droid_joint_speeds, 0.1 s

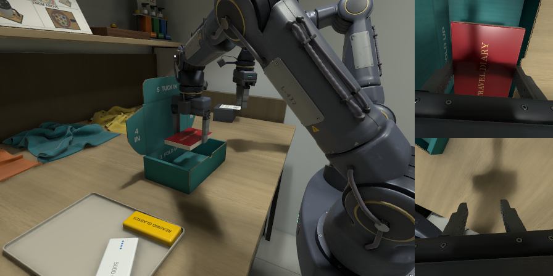R joints -5 19 6 91 -22 75 -24, 460 -216 183, 0 1 -100, 66 -76 0, 50. L joints -14 45 18 75 -31 74 -49, 524 34 119, 0 0 -100, -100 -1 0, 89. Torso joints 452. Base. Camera 173 576 363, 44 -82 -36, -87 -49 4

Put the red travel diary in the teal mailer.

[0.00, 0.00, 0.00, 0.00, 0.00, 0.00, 0.00, 0.55, 0.05, 0.19, -0.08, 0.15, -0.08, -0.34, 0.10, 0.28, 0.000, 0.000, 0.000, 0.00]
